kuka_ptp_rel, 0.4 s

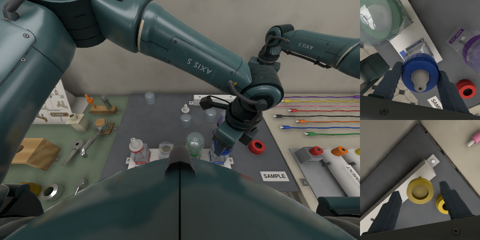R joints 94 39 -103 59 -82 83 -131, 591 -332 108, 0 0 -100, -49 -87 0, 60. L joints 113 -12 -105 98 -70 68 -32, 282 -133 132, 0 0 -100, 70 -71 0, 54. Torso joints 359. Base. Head 0 52. Camera 105 0 480, 62 0 -79, 0 -100 0

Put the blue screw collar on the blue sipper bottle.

R: PTP_REL {A1 -0.04, A2 0.05, A3 -0.01, A4 0.03, A5 -0.01, A6 -0.04, A7 -0.02}
L: PTP_REL {A1 -0.24, A2 -0.03, A3 -0.11, A4 0.01, A5 -0.25, A6 -0.06, A7 -0.66}
L: GRIP(45.4)
